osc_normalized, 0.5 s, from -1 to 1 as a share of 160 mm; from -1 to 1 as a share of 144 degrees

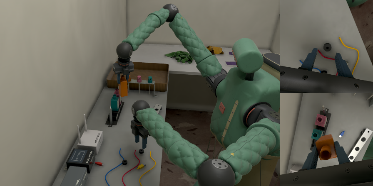R 665 -328 240, 3 -21 -98, -99 -14 0, 41. L 650 39 62, 0 0 -100, -39 92 0, 47. Camera 916 1032 948, -22 -84 -50, -97 25 0

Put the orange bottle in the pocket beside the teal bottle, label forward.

[0.410, 0.179, -0.346, 0.001, 0.000, -0.171, 0.34, -0.003, 0.000, 0.002, 0.000, 0.000, 0.000, 0.14]
